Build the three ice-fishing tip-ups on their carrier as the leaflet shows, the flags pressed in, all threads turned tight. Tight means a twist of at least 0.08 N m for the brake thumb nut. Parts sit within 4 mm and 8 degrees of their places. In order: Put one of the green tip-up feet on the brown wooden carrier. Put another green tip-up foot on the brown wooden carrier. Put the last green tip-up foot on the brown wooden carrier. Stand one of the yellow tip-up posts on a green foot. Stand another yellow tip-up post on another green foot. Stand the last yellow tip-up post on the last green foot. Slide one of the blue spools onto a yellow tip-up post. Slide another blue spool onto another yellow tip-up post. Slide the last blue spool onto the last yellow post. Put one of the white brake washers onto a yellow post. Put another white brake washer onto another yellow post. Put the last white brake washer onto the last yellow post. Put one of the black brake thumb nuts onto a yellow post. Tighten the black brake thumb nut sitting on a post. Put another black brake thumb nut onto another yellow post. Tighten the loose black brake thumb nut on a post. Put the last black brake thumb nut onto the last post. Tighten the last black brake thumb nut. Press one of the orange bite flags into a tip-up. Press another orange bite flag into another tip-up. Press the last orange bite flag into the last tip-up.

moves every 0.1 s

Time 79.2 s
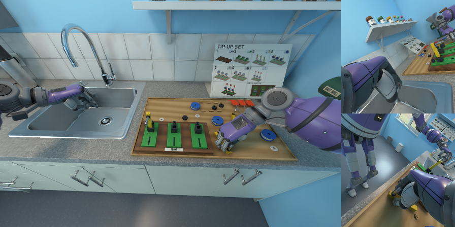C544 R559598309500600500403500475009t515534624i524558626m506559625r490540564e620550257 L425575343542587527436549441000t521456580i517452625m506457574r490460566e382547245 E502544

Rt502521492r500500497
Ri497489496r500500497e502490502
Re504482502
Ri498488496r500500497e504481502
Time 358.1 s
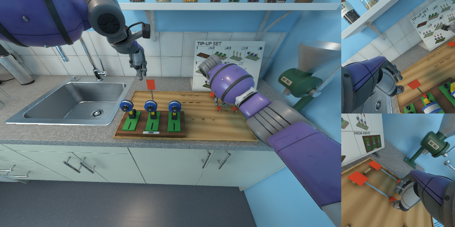C544 R570591366500600500600500497022t515528624i523565625m506565625r490540566e570552297 L476547357502600505497505400016t515469624i524438625m507438625r490460566e413498285 E502544

R501516499501501499500t500502500i500497500m500497500e501505499
R500517499t500505500i500495500m500495500
R500511500m500495500
R500507500t500504500i500495500m500495500
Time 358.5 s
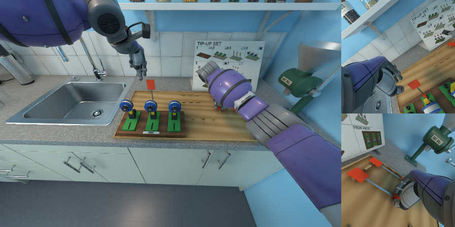C544 R570597366501600501600499496014t515532624i523561625m506561626r490540566e570554296 L476547357502600505497505400016t515469624i524438625m507438625r490460566e413498285 E502544

Rt500504500i500495500m500495500
Rt500504500i500495500m500494500
Rt500499500i500499500m500494500
Rt501507498i499496499m500496498
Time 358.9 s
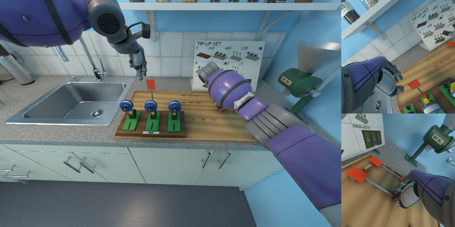C544 R570597366501600501600499496009t515534625i524558626m506558627r490540566e570554296 L476547357502600505497505400016t515469624i524438625m507438625r490460566e413498285 E502544

Rt502516494i499493497m500493495r500500497
Rt502522492i498490496m499491494
Rt502520493m499490495r500500497
R499499500t502518493r500500497 L500499501500499499500
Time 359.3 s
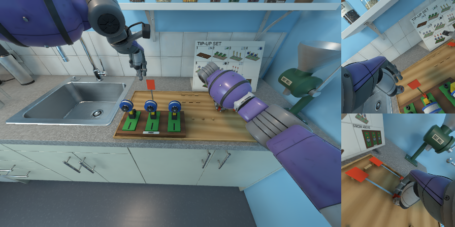C544 R570597366501600501600499496007t515536624i523557625m506558626r490540563e570554296 L476547357502600505497505400016t515469624i524438625m507438625r490460566e413498285 E502544

R499494500500499500500 L503496502497497496500
R498488499502497499500r500500497 L506491503493494493500
R496478497507491498500 L509486505488490488500
R493472494511485498500r500501497e533503489 L512484507485488484500
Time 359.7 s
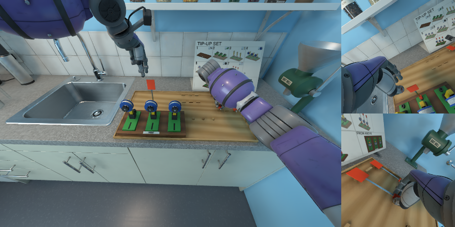C544 R569592366502600505600498503007t515536624i523557625m506558626r490540559e574555294 L479544358512599496506495400016t515469624i524438625m507438625r490460566e416497287 E502544

R488469490514481497500e537502486 L516484508484487482500
R482472485515479496500e533503484 L518486508484486482500
R477475483516478496500r500501499e529505483 L519489509484485482500
R475477482516478497500e525504484 L520493509483486482500
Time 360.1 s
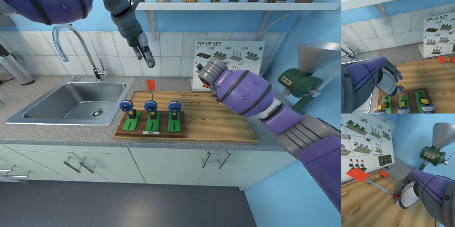C544 R562580361502596529594488531007t515536624i523557625m506558626r490541557e588556288 L488537361541589478521468408016t515469624i524438625m507438625r490460566e424498292 E502544

R475479482516478497500e523503485 L521498507484487483500
R475478483516478497500r500501499 L522500504484486483500
R475478482516478497500 L522505500484486482500
R475479482516478497500 L520508498485486482500
